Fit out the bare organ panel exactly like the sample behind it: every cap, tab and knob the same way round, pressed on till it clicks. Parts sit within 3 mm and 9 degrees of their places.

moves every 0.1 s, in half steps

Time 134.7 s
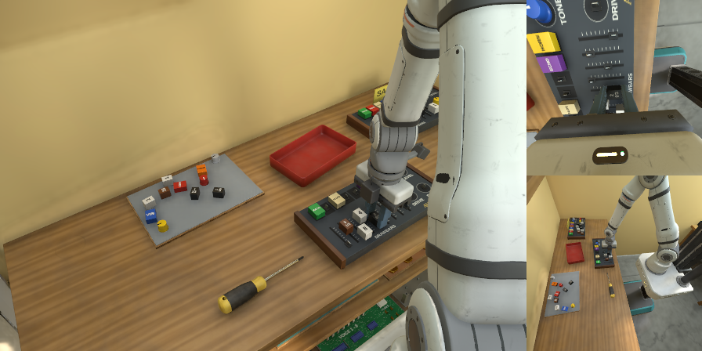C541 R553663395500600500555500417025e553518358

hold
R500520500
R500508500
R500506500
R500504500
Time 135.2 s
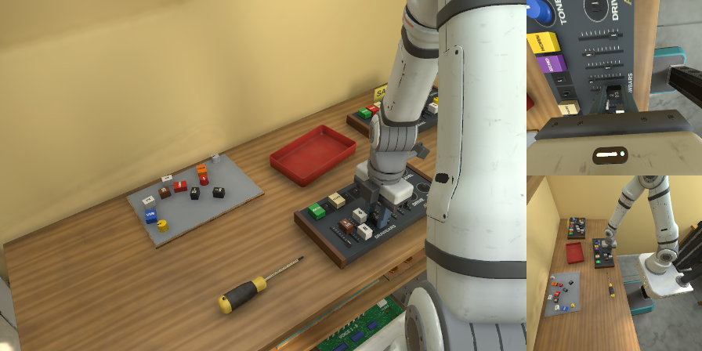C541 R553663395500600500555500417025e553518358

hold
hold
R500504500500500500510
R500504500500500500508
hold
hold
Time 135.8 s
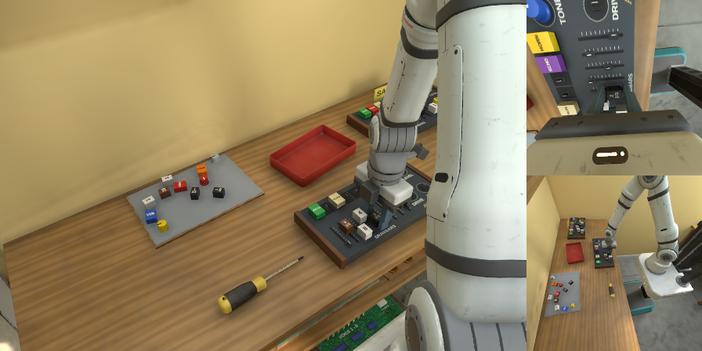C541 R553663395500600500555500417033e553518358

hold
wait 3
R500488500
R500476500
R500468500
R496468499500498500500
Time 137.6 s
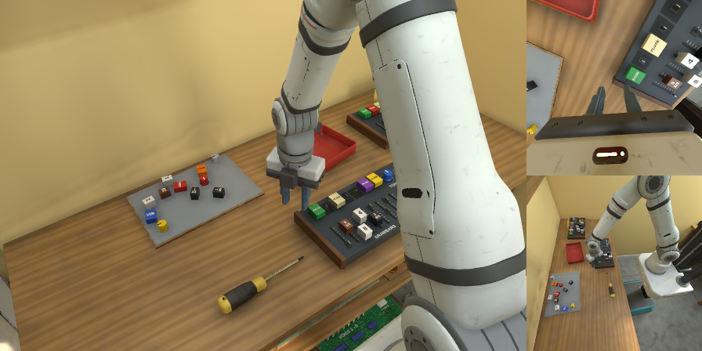C541 R507657403500600500592500462033e528520355

R378500521500456500500
R378500521500456502500
R378500523500456502500
R378500523500454502500
R378500521500454500500
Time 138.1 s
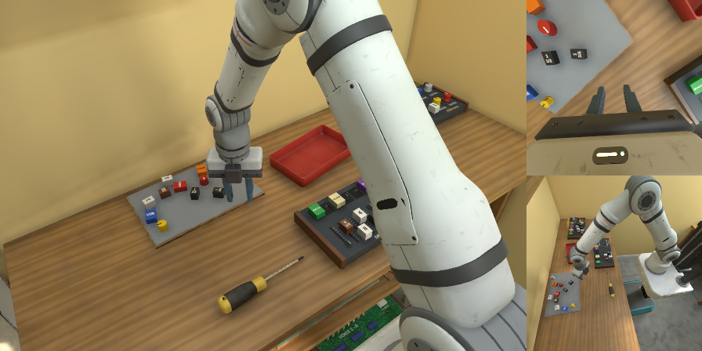C541 R477657409500600500600500500033e512528357

R378498521500456500500
R380500520500456502500
R380502520500456502500
R380510520500456502500
R380518520500456500500
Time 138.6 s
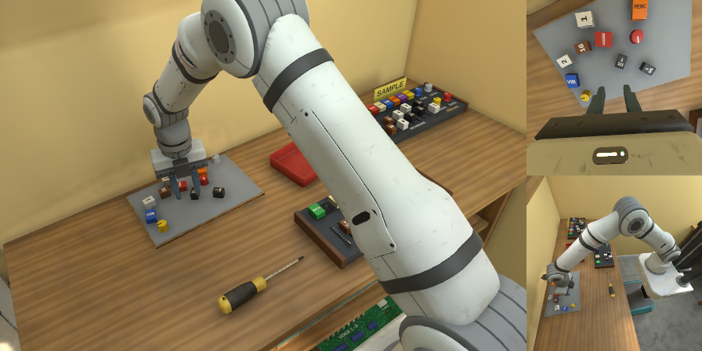C541 R446657414500600500593500538033e496541360

R390522520500458500500
R401522518500464502500
R427516514500474502500
R451512509500482502500
R473504506500490502500
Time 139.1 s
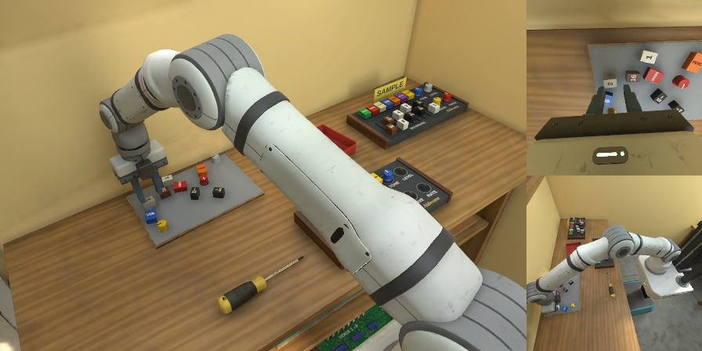C541 R425662418501600500579500561033e485558362

R488502501
R496500501500498500500
R500500500
hold
hold
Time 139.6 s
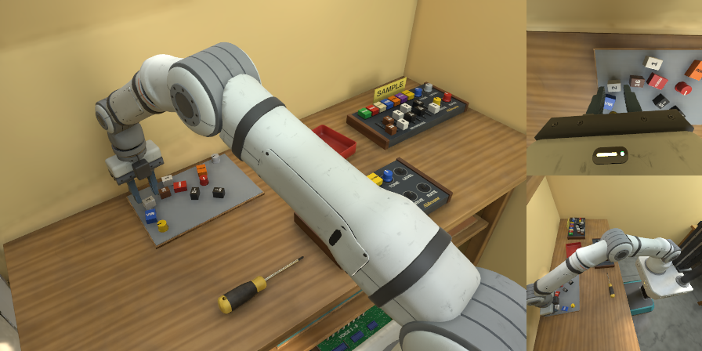C541 R423663419500600500577500564033e484560362

hold
hold
R500510500
R500518500
R500526500
R500526500
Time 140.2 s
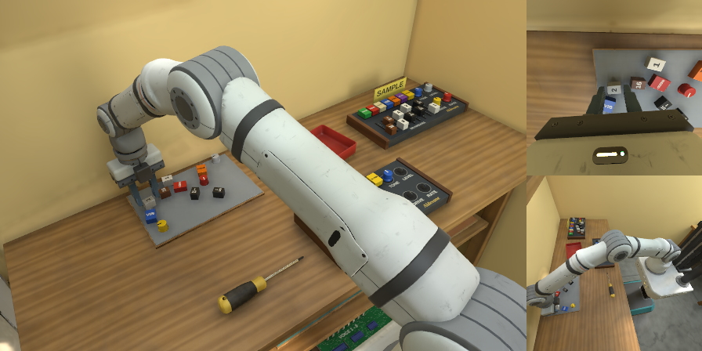C541 R423666419500600499577500564033e483562363

R500522500
R500516500
hold
hold
hold
R500500500500500500467
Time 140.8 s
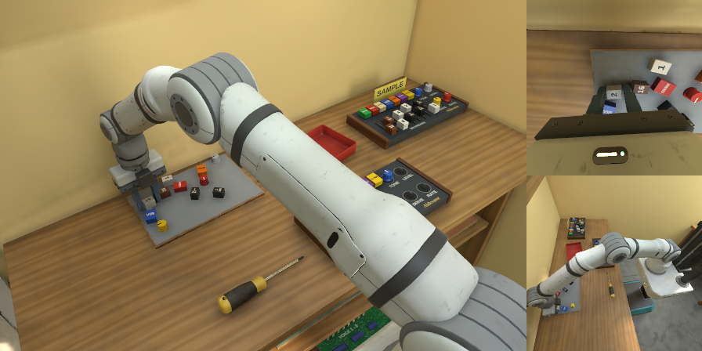C541 R423669419500600500577500564033e483564363

hold
hold
hold
hold
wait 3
R500486498
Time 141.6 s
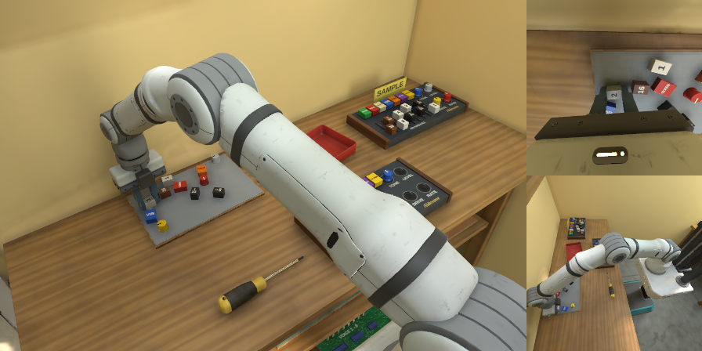C541 R423669419500600500577500564025e483564363

R502470498500502500500
R512448497500504500500
R530436497500510500500
R565442496500524500500
R596462491500536500500
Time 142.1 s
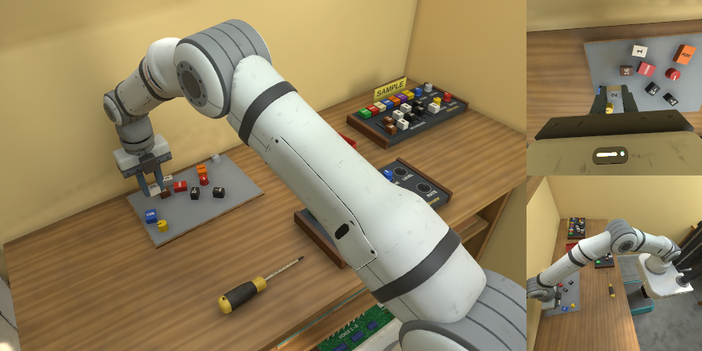C541 R431657418500600500584500555025e487553361

R621484490500544500500
R628494488500546500500
R630500488500548498500
R630500488500548498500
R630500488500548498500
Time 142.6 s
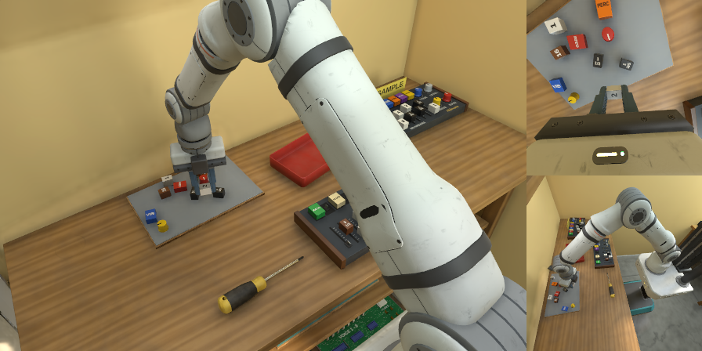C541 R463656415500600500599500517025e504535360

R630500488500548500500
R630500488500548500500
R629500490500548500500
R629500490500548498500
R628500488498548498500
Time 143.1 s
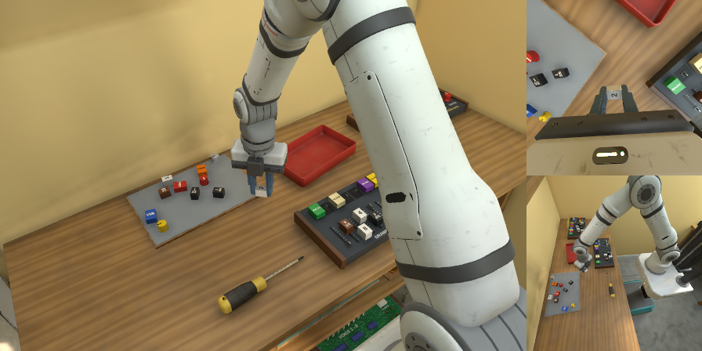C541 R495656412500600500597500475025e520525359

R630500488498548498500
R631500490500548500500
R630500488500546498500
R628500488500546498500
R626500489500546498500
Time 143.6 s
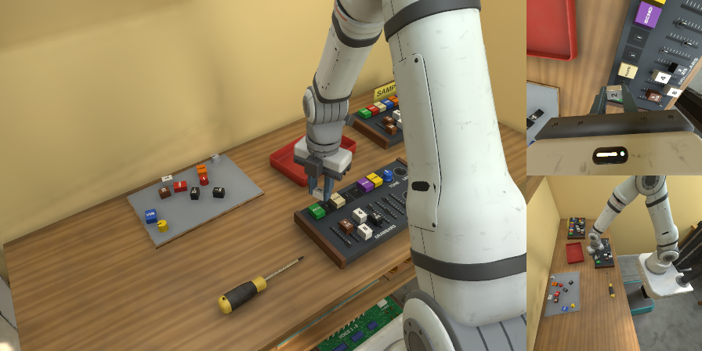C541 R524656409500600500581500442025e537519358

R625500489500546500500
R612500490500542498500
R592500492500534498500
R564500494500524498500
R540500497500516500500
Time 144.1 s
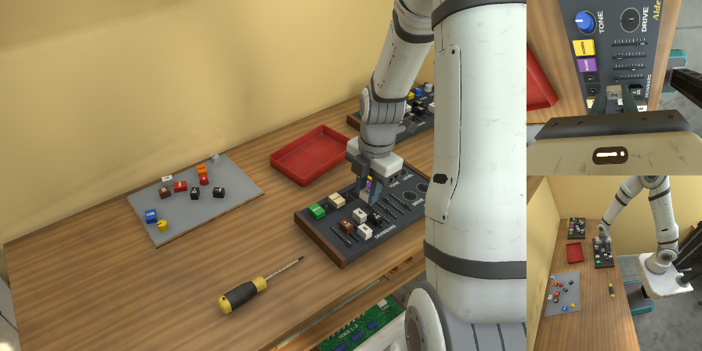C541 R551656406500600500557500418025e551517357

R520498500
hold
hold
R500500500
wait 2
R500508500
R500516500
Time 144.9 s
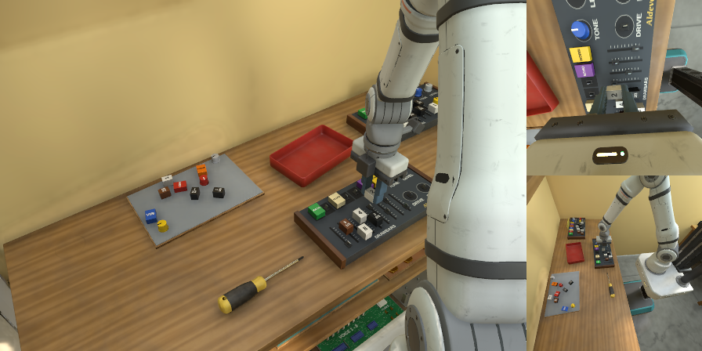C541 R552656406500600500556500417025e552517357

R502522502
R502520502
R500518500
R500516500
R500520500
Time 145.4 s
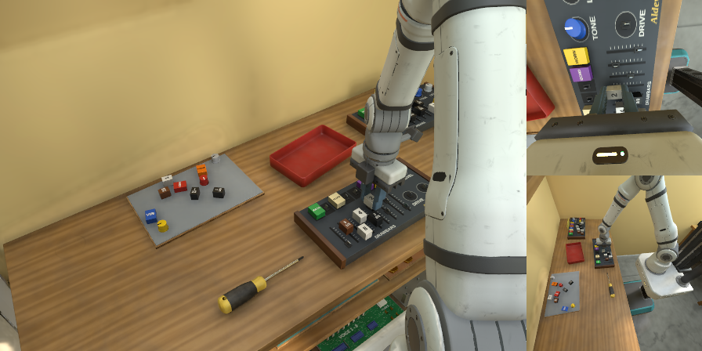C541 R552661406499600500556500417025e552520361

R500522500
R500526500
R500528500
R500532500500500500500
R500530500
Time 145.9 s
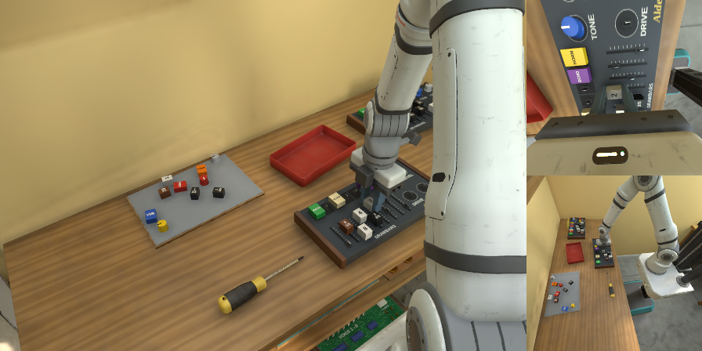C541 R552663406500600500556500417025e552522363

R500520500
R500508500
R500504500
hold
hold
R500504500500500500510
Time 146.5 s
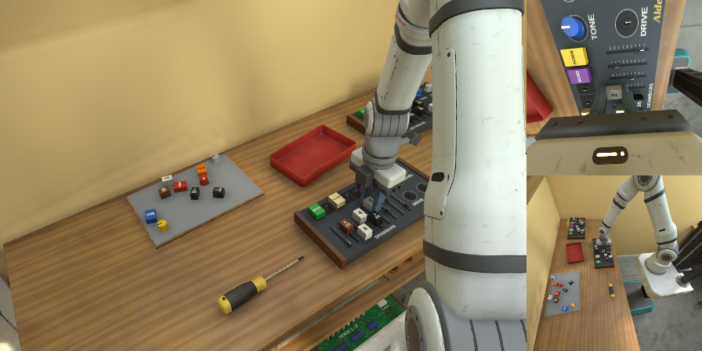C541 R552663406500600500556500417025e552521362

R500504500500500500508
hold
hold
hold
hold
hold
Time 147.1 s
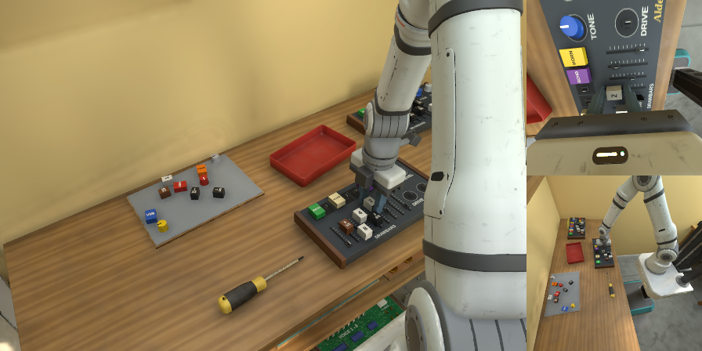C541 R552664406500600500556500417033e552522363

hold
R500488500
R500476500
R500466500
R495466497500500500507
R473476500500502500500
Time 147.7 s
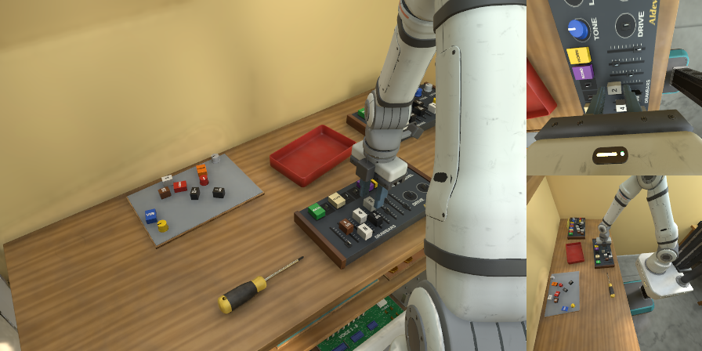C541 R552658407500600500556500417033e552518358

R445490500500504500500
R408500502500506500500
R384500501500508500500
R371500500500510500500
R369500500500510500500
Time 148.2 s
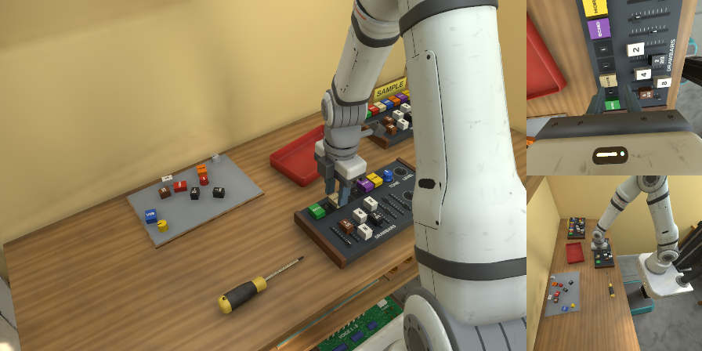C541 R530657407500600500551500414038e540518357

R369500500498508500500
R369500500498508502500
R369500500500510502500
R369500500500510502500
R369500500500510502500
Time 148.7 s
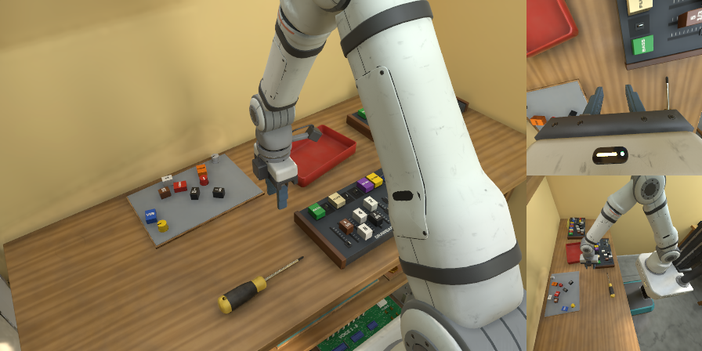C541 R497657407501600500544500410040e522522357

R369498502500508502500
R369498500500508502500
R369500500500508500500
R369502500500510500500
R369504502500510502500
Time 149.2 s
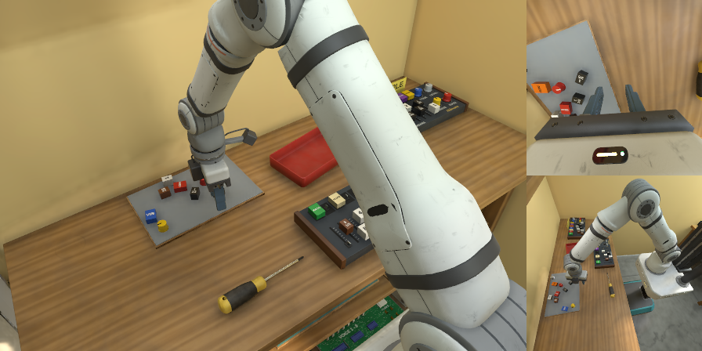C541 R464657407501600500537500407040e505531356

R371508502500510502500
R373516501500508502500
R381520500500508502500
R396522500500506502500
R420516501500506502500
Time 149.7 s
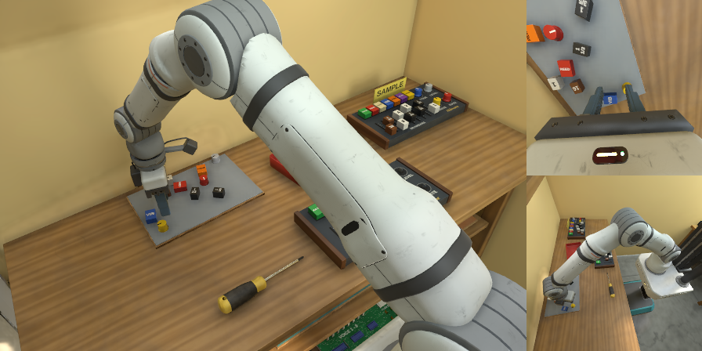C541 R434661408500600500530500404040e489545357

R445512500
R471506500
R490502500
R498500500
hold
hold
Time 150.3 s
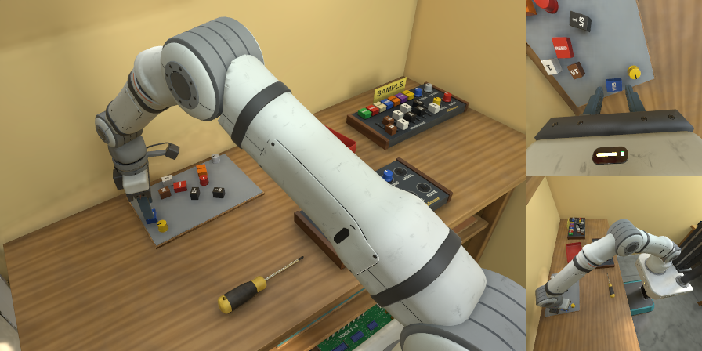C541 R426663408500600500528500404040e485551357

R502508500
R502518502
R502526502
R500528500
R500522500
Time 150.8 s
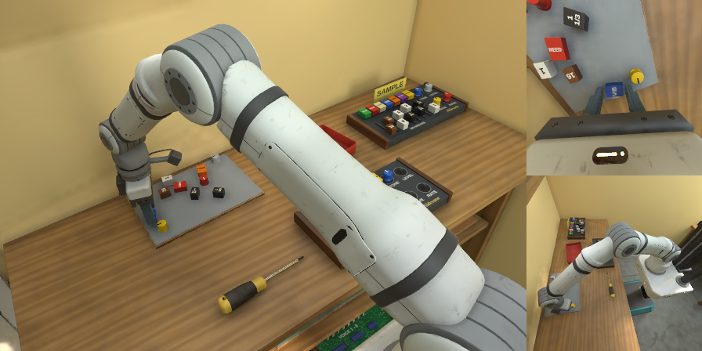C541 R426668408500600500528500404040e484553358

R500514500
R500506500
hold
hold
R500500500500500500460
hold
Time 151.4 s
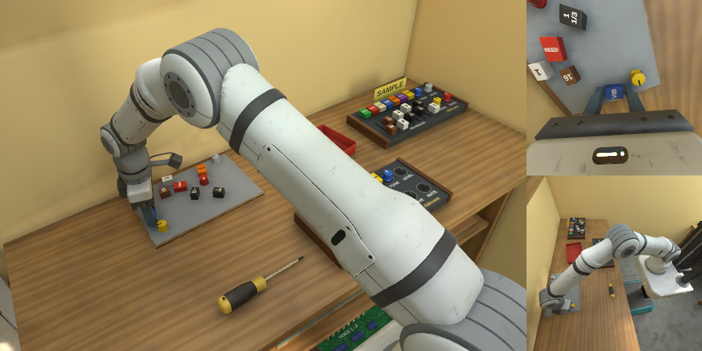C541 R426669408500600500528500404040e484554358

hold
hold
hold
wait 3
R500486500
R502470500
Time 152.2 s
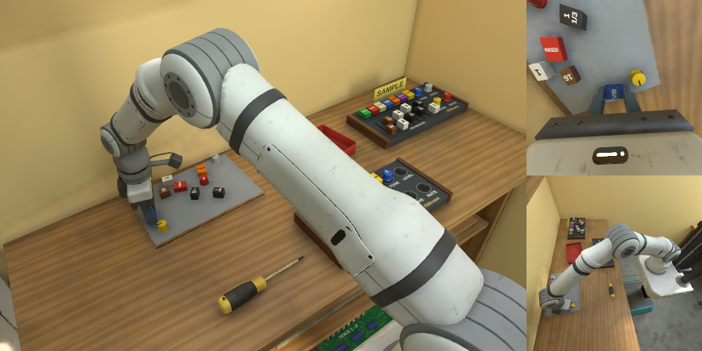C541 R426669408500600500528500404031e484554358

R512448499
R529436500500498500500
R562444503498496500500
R595462506498494498500
R619484509500492498500
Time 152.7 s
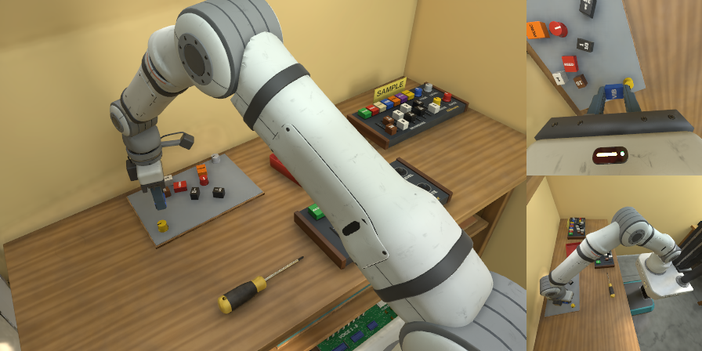C541 R437657408499600500530500405031e492542356

R625494507500490498500
R626500507500490500500
R627500509500490500500
R627500509500490498500
R626500507500490498500
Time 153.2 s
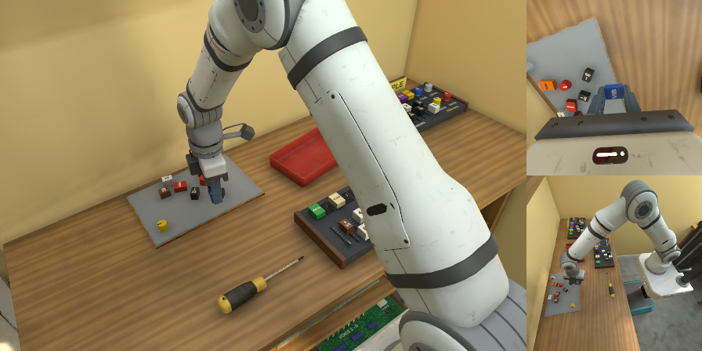C541 R469656410499600500539500408031e508530358

R626500507500490498500
R626500507500490500500
R627500509502490500500
R627500509502490498500
R626500507500490498500
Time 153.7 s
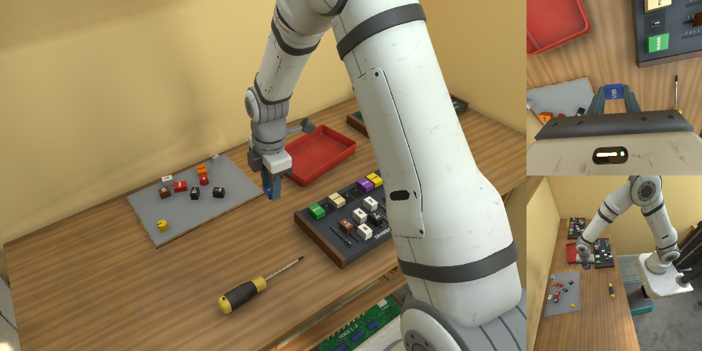C541 R500656412499600500547500412031e525523359

R625500507500492498500
R625500507500492498500
R621500508500490498500
R608500507500492500500
R592500506500494500500
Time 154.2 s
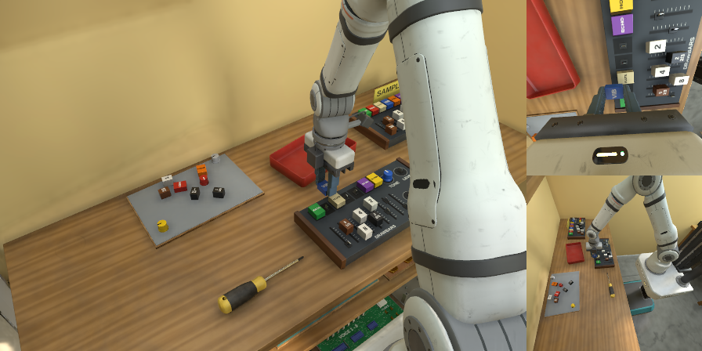C541 R531656414499600500553500415031e541521360

R564498504500496498500
R539498502500496498500
R518500500
hold
hold
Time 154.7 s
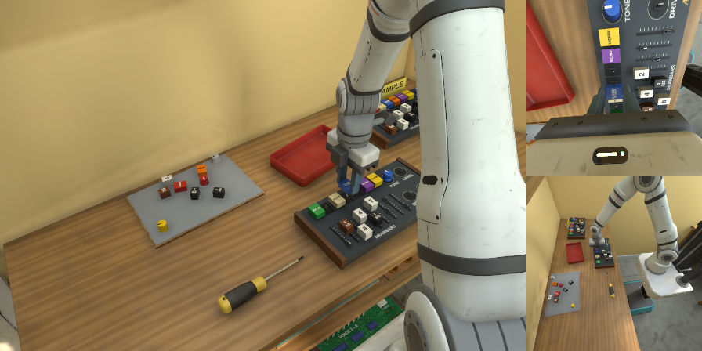C541 R540656414500600499556500417031e546520361

hold
hold
hold
R500508502
R500516502
R502522502
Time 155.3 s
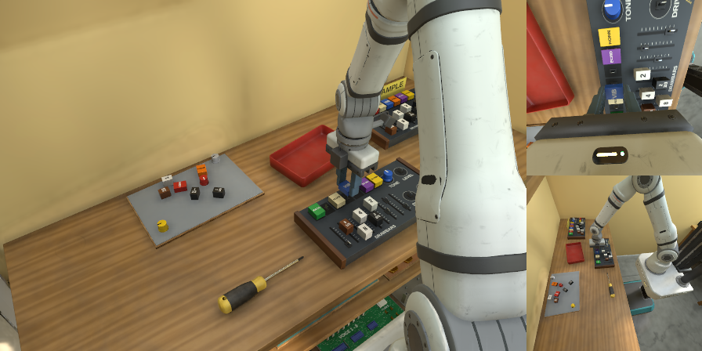C541 R540658415500600499556499417031e546521362

R502522500
R500518500
R500516500
R500518500
R500522500
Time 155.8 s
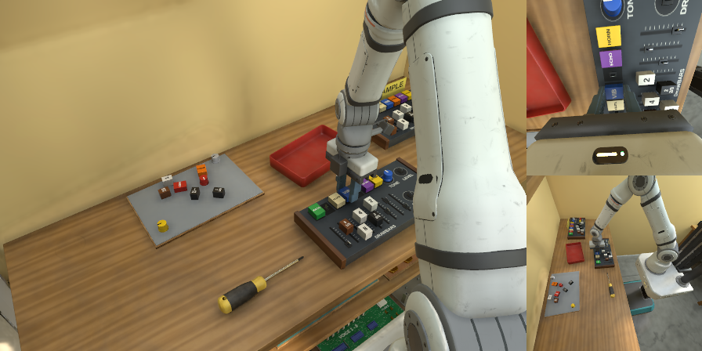C541 R541663415500600499556500417031e545524365

R500526500
R500528500
R500532500
R500530500
R500520500
R500508500
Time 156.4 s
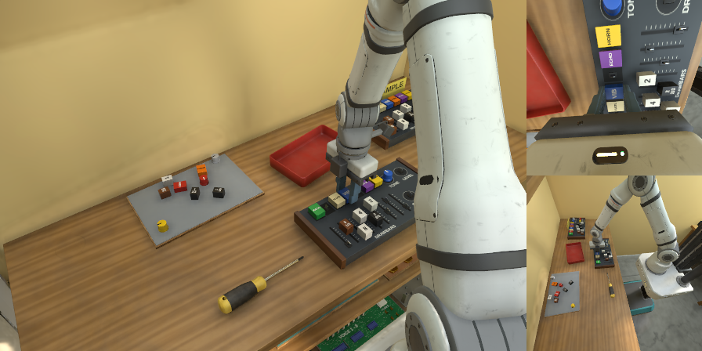C541 R540663415500600500555500417031e545525366

R500504500
hold
hold
R500504500500500500510
R500504500500500500508
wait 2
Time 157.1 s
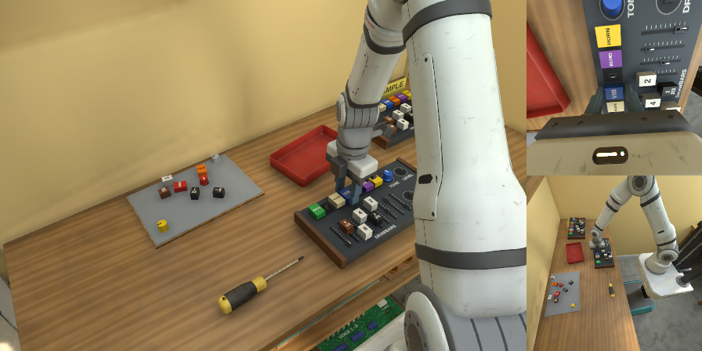C541 R540664415500600500555500417039e545525366

hold
hold
R500488500
R498476500
R490466500500496500500
